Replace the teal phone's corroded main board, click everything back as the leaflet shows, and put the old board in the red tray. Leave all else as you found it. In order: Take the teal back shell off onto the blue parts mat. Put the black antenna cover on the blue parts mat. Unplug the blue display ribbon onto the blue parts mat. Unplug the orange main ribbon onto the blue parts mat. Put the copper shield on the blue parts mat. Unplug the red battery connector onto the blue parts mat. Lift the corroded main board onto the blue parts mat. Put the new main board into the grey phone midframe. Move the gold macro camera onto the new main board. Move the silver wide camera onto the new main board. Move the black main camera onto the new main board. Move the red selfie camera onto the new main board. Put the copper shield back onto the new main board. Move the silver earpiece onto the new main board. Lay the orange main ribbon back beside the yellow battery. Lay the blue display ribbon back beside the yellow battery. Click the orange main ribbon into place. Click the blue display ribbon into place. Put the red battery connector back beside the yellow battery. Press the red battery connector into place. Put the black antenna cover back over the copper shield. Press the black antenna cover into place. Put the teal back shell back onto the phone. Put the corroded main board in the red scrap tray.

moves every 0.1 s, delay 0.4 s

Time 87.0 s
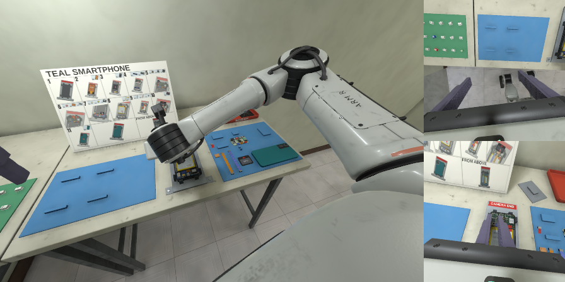C542 R468591342478571567595500531017e548523328 L406552275500600500588500548128e389490202 E472542

R551498516
R552500516
R551500517
R551501517
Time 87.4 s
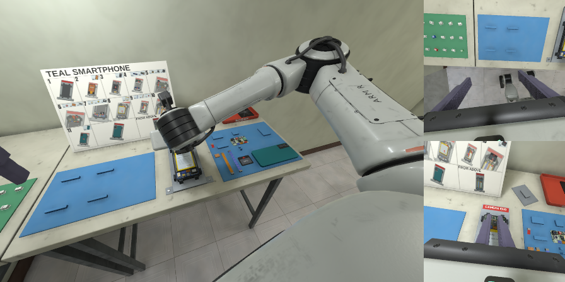C542 R475584345478571567595500531017e558519328 L406552275500600500588500548128e390490202 E472542

R551500516500501500500
R550502516
R544511514
R536520511
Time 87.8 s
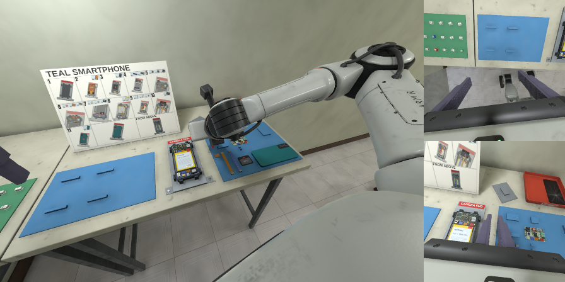C542 R498584352478571567595500532017e585522323 L406552275500600500588500548128e389491202 E472542

R521522506
R508519503
R501512501
hold
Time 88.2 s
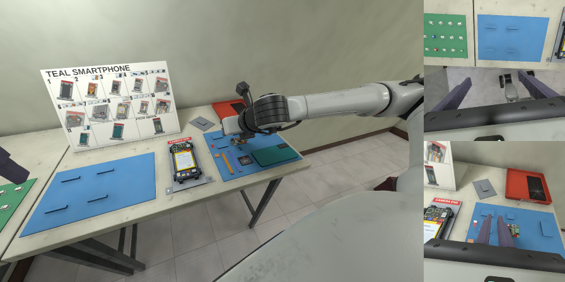C542 R519586358478571567595501531017e609530310 L406552275500600500588500548128e389491202 E472542

hold
hold
R500504500
R501507499
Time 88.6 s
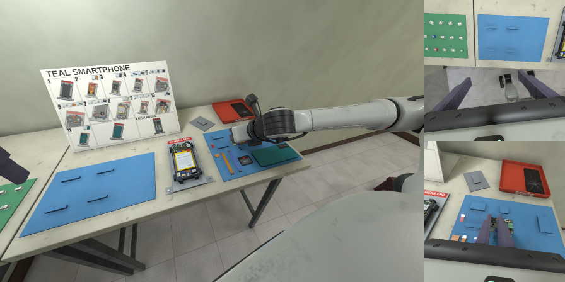C542 R525594360478571567595500531017e613534306 L406552275500600500588500548128e389490202 E472542

R501508499e497498501
R500506500
hold
hold
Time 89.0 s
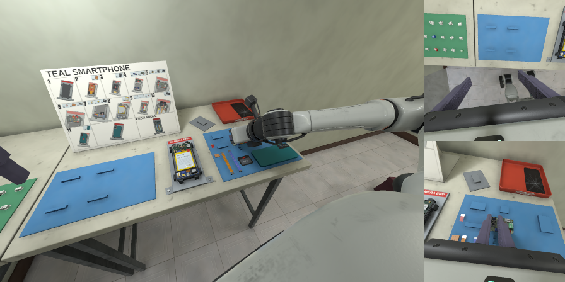C542 R525595360478571567595500531017e613534306 L406552275500600500588500548128e389490202 E472542

hold
R500500500500500500497
hold
hold
hold
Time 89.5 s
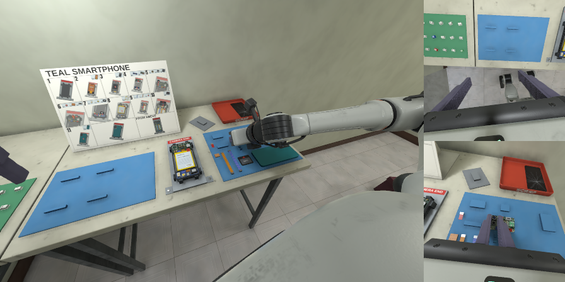C542 R525597360478571567595500531017e613533306 L406552275500600500588500548128e390490202 E472542

R500500500500500500497
R500500500500500500497
hold
R500500500500500500497
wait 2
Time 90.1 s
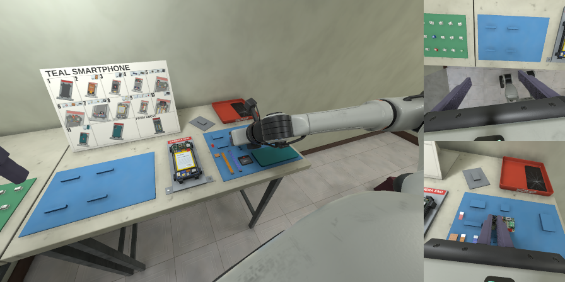C542 R525597360478571567595500531011e613533306 L406552275500600500588500548128e390490202 E472542

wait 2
R500498500500500500495
R500496500
R500493500
R500490500
R497482499
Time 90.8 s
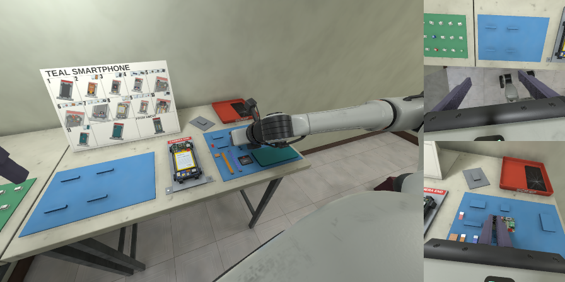C542 R525597360478571567595500531010e613533306 L406552275500600500588500548128e389490202 E472542

R492474498
R476476494501500499500
R460484490502500499500
R452493488
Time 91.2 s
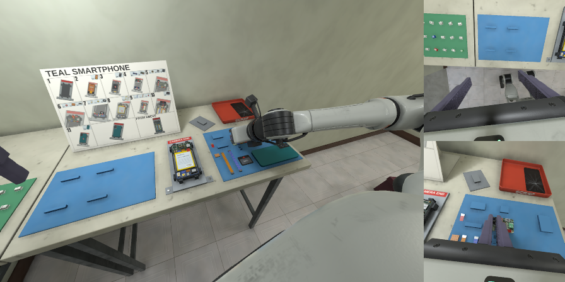C542 R525594360478571567595500531010e613532306 L406552275500600500588500548128e389490202 E472542

R450498487501500500500e442483531
R449499486502499500500e439483525
R449500486502499500500e438489519
R449500487502499500500
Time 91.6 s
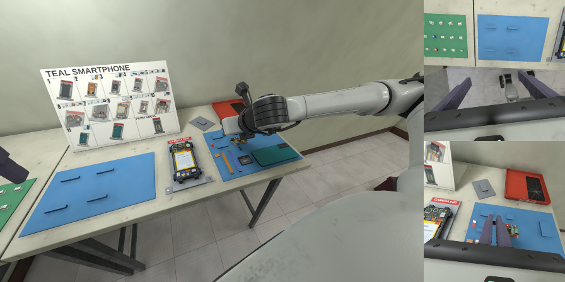C542 R515584357479570568595499531010e603527314 L406552275500600500588500548128e389490202 E472542

R450500487
R452503487502499500500
R456506488
R469512492
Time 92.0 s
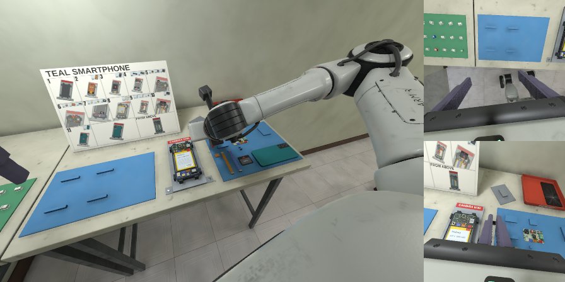C542 R493584352479568570595497531010e577520325 L406552275500600500588500548128e390490202 E472542

R484515496
R495511499
hold
hold
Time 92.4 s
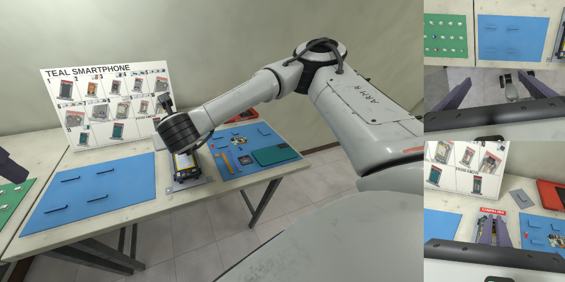C542 R471585346479567572595496531010e551520328 L406552275500600500588500548128e390490202 E472542

hold
R500504500507500498500
R500507499512501496500
R499506499509501497500
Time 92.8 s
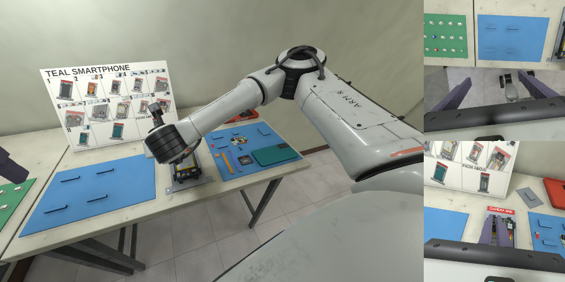C542 R467589345479567571595497531010e547523328 L406552275500600500588500547128e389490202 E472542

R499503500503500499500
R499502499
R499501497
R499501496499500501500
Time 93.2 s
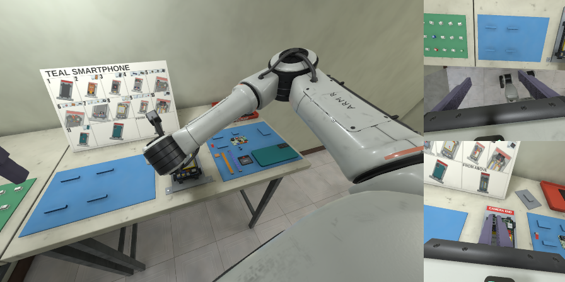C542 R467591345481560577595491531010e542524327 L406552275500600500588500548128e389490202 E472542

R500501497498500502500
R500502499494500503500
R501502500490499503500
R501502500488499502500
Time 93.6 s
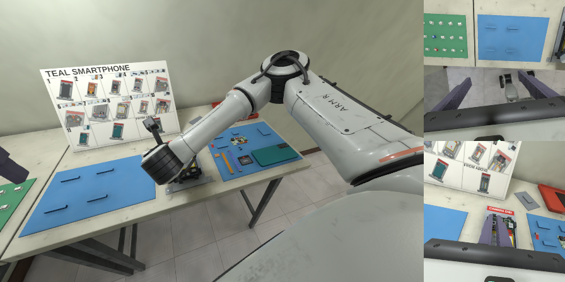C542 R467592344481558579595489530010e539525326 L406552275500600500588500548128e389490202 E472542

R501502500489500501500
R501502501
R501501501498500500500
R501501501
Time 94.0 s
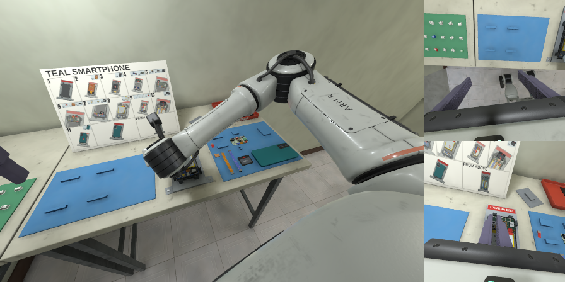C542 R467592344479564574595495531010e544525327 L406552275500600500588500548128e389490202 E472542

hold
hold
R500501501500500500510
R500501501500500500509
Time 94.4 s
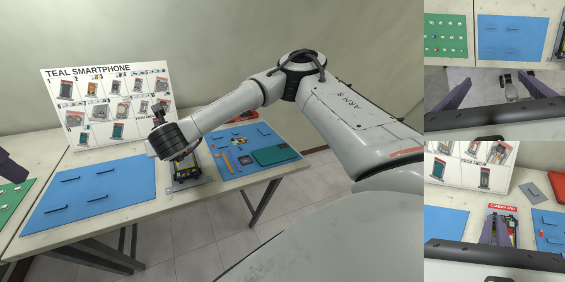C542 R467592345478570567595500531010e548524328 L406552275500600500588500548128e389490202 E472542

hold
hold
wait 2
R500499501
R500498501
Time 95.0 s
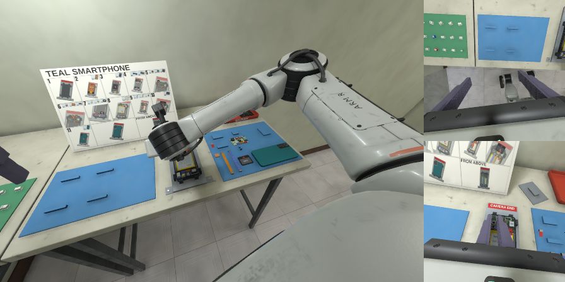C542 R467592345478571567595500531020e548524328 L406552275500600500588500548128e389490202 E472542

R500495500
R500492500
R503487501
R509482503
R522483507
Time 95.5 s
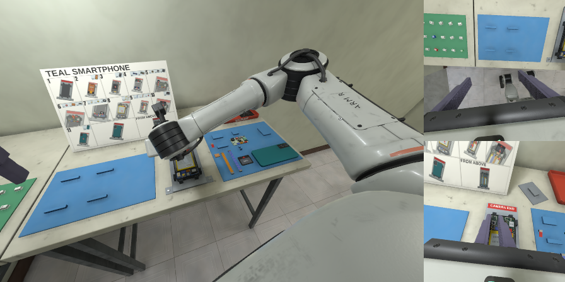C542 R467592345478571567595500531019e549524328 L406552275500600500588500548128e389490202 E472542

R539489512
R549495515
R551499516
R551501516e557503487
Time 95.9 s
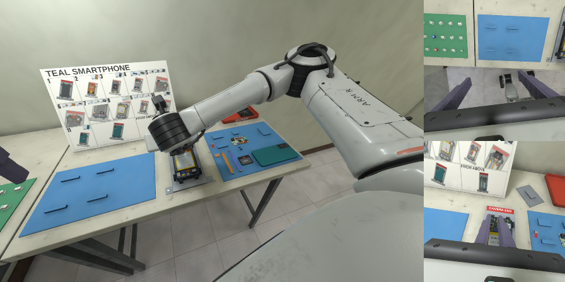C542 R469587345478571567595500531019e551521328 L406552275500600500588500548128e390490202 E472542

R551500516
R552500515500501499500
R552500516
R548506515
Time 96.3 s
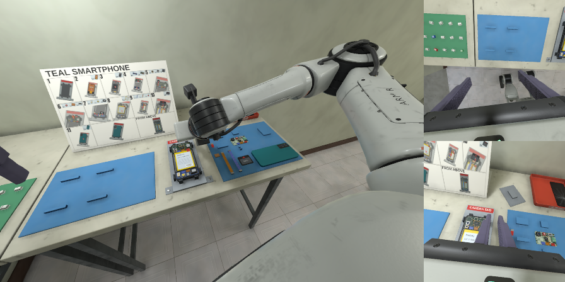C542 R488584351477571567595500532019e575521326 L406552275500600500588500547128e389490202 E472542

R541516512
R529521508
R514521504
R504516501
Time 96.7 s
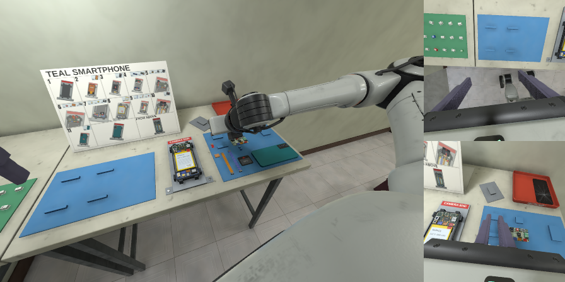C542 R508584357478571567595500531019e600526316 L406552275500600500588500547128e389491202 E472542

R500507501
hold
hold
hold
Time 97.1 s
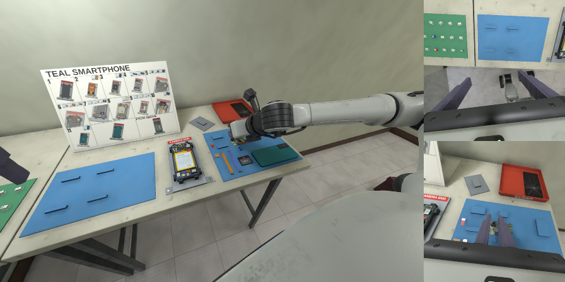C542 R524591362478571567595500531019e612533307 L406552275500600500588500548128e389491202 E472542

R500503500
R501507500
R501508500
R500507500
hold
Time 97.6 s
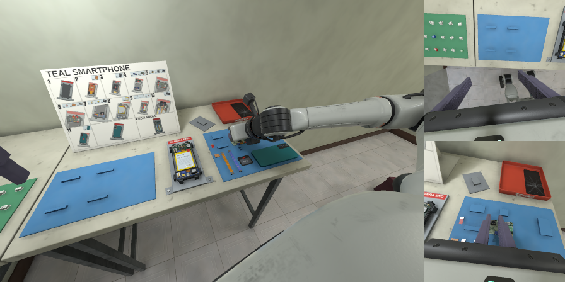C542 R524594362478571567595500531019e612533307 L406552275500600500588500548128e389490202 E472542

hold
R500502500
hold
hold
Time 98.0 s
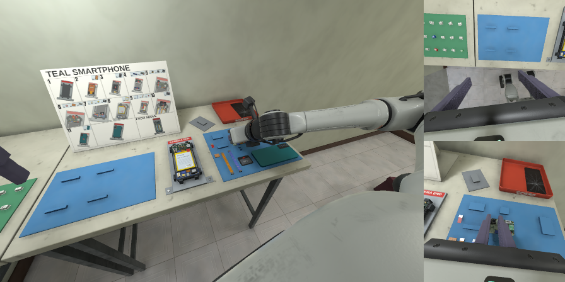C542 R524596362479571567595499531019e612534307 L406552275500600500588500548128e389490202 E472542

R500502500500500501497
hold
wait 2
R500501501499500500497
hold
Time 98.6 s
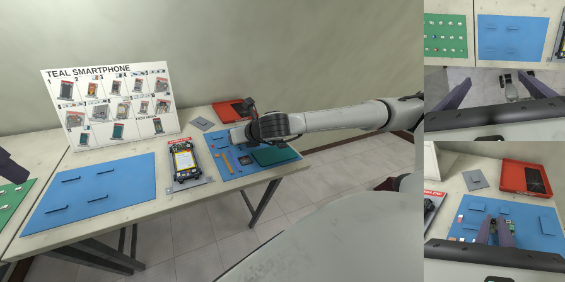C542 R524597362478570568595500531019e612534307 L406552275500600500588500547128e389490202 E472542

R500500501500500500497
hold
hold
hold
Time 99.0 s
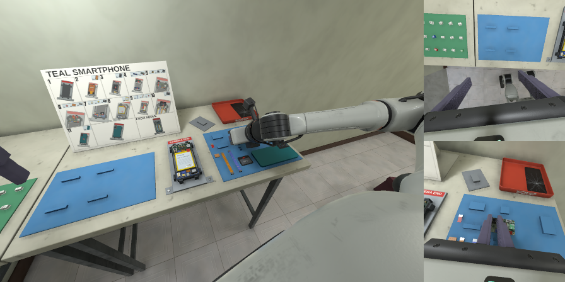C542 R524597362478571567595500531014e612534307 L406552275500600500588500548128e389490202 E472542

R500499500500500500493
R500496500500500500493
R500493500500500500494
R499490500
R497481499
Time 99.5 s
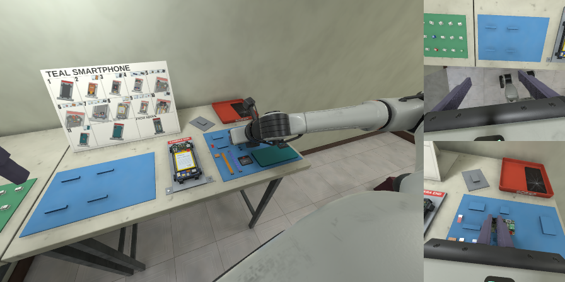C542 R524597362478571567595500531013e612534307 L406552275500600500588500548128e389490202 E472542

R492474498
R476476494e480483517
R460484490501500499500e462478530
R452492488502500499500e450479533
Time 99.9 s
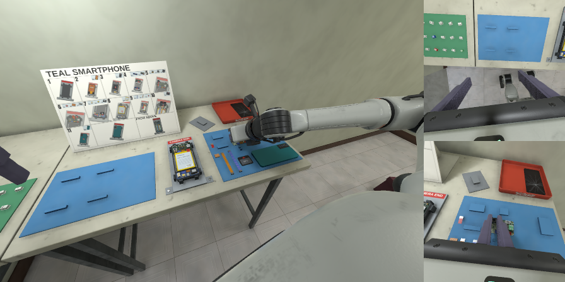C542 R524594362478571567595500531013e612533307 L406552275500600500588500548128e389490202 E472542

R450497487
R450499487501499500500
R449500486501499500500
R449501486502500500500
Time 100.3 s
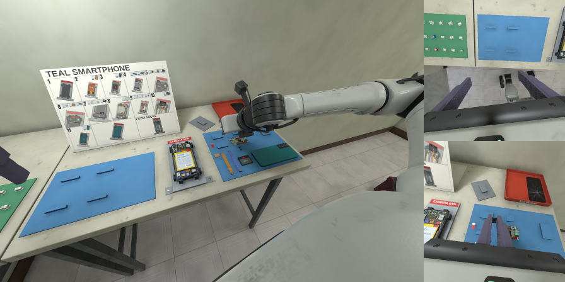C542 R514584359478570568595499531013e603527314 L406552275500600500588500548128e389490202 E472542

R450501487
R451502487501499500500
R455506488501499500500
R469512492
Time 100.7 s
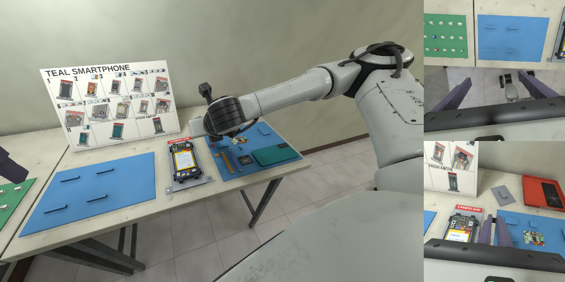C542 R492583354479569569595498531013e577521325 L406551275500600500588500548128e390490202 E472542

R484515496
R495510499
hold
hold
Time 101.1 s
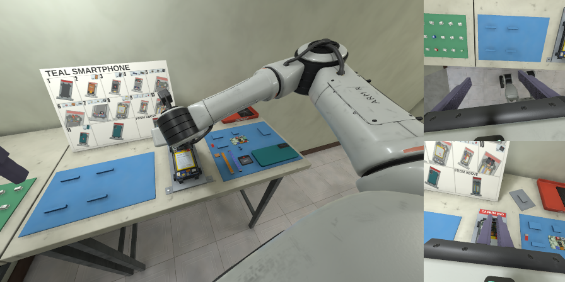C542 R471585348480568571595497531013e552521328 L406551275500600500588500548128e390490202 E472542

hold
R500504498505500499500
R500508497510500497500
R500507497
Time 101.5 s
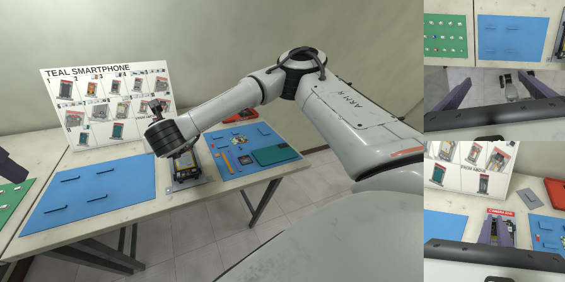C542 R466589347479568571595497531013e547523328 L406551275500600500588500547128e390490202 E472542

R500504499
R500502499500500500500
R498501497
R498501496500500501500
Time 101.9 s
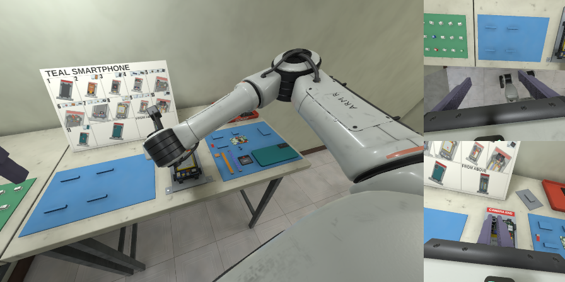C542 R466591347480563575595493531013e544524327 L406551275500600500588500548128e389490202 E472542

R500501497499500502500
R500501497495499502500
R500501498491499502500
R501502498490500502500
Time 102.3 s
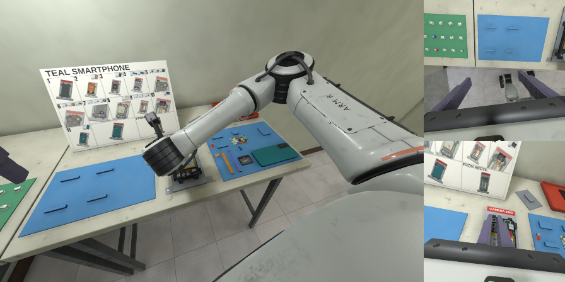C542 R466592346481561577595492531013e542525327 L406551275500600500588500548128e389490202 E472542

R501502498491500501500
R501501499
R501501500
R501501500499500500500
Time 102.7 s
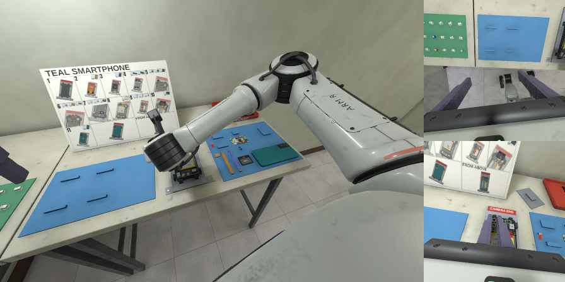C542 R466592346479565573595496531013e545525328 L406552275500600500588500548128e390490202 E472542

hold
hold
R500500499500500500510
R500500499500500500506
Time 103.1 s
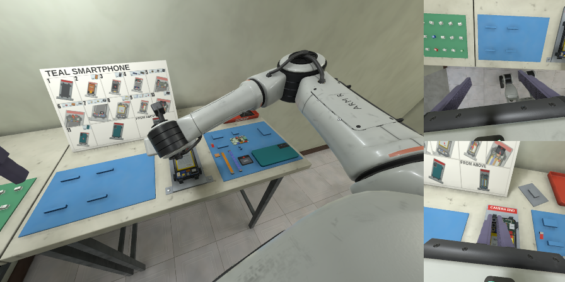C542 R466592346478570568595500531013e548525328 L406552275500600500588500548128e390490202 E472542

hold
R500500500
R500499501
R500497501
R500494500
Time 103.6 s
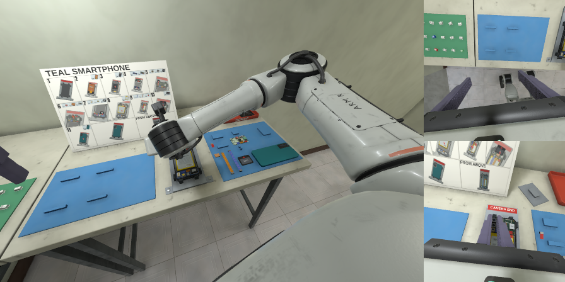C542 R466592346478570568595500531021e548525328 L406552275500600500588500548128e390490202 E472542

R500492500
R504488502
R511482504
R516483505494504502500
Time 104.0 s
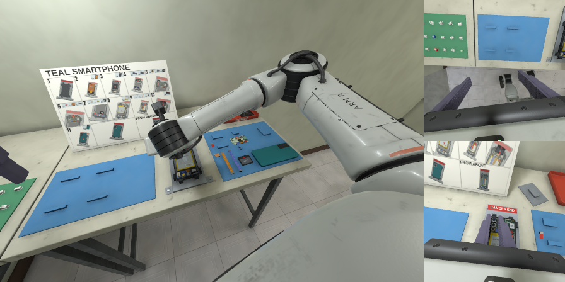C542 R466592346478570567595500531019e549525328 L406551275500600500588500548128e389490202 E472542

R518492504485512507500
R523500505478518511500e532502500
R532504508474521513500
R538503510472522514500
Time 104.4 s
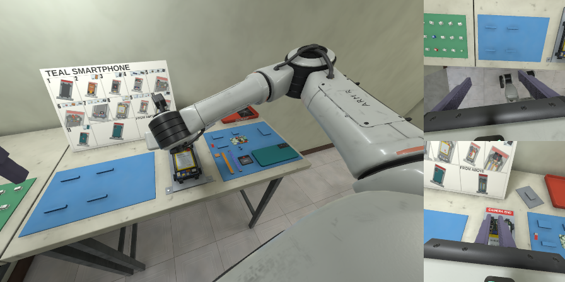C542 R469586347478570568595500531019e552522328 L406552275500600500588500548128e390490202 E472542

R540503510472521514500
R539502510473521514500
R538501510473522513500
R537500509472522513500
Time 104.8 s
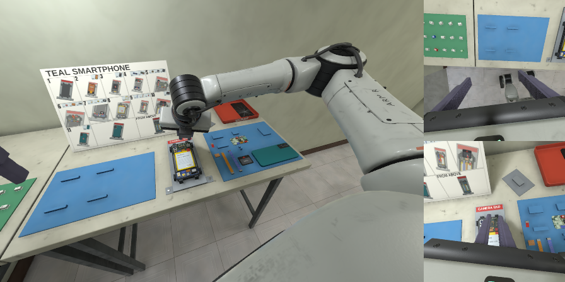C542 R480585350480585549598520504019e567523328 L406552275500600500588500548128e390490202 E472542

R537500510472521514500
R537499510473521514500
R536498510473522513500
R533498510472522513500
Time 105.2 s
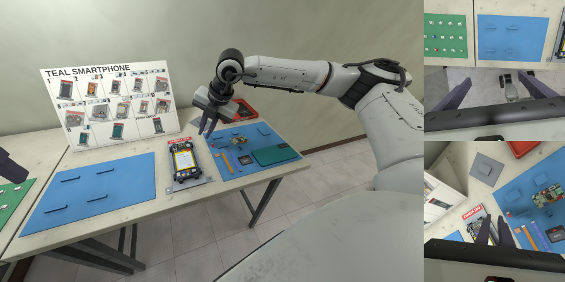C542 R495585353473594522588533466019e588529323 L406552275500600500588500547128e389490202 E472542

R529499510472521514500
R525503509477518512500
R522512508485512508500
R516519506492507504500e505504496
